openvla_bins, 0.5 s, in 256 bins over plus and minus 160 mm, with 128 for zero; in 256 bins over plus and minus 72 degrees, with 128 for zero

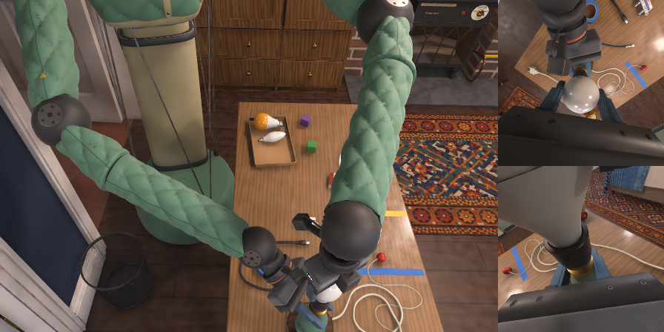R 159 320 809, 69 72 10, -56 62 -55, 35. L 148 228 716, -1 64 77, 87 -38 33, 59. Base. Camera 930, 1 -65 -76

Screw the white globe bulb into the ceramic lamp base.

128 128 128 128 128 128 72 128 128 128 128 142 146 127 128 128 128
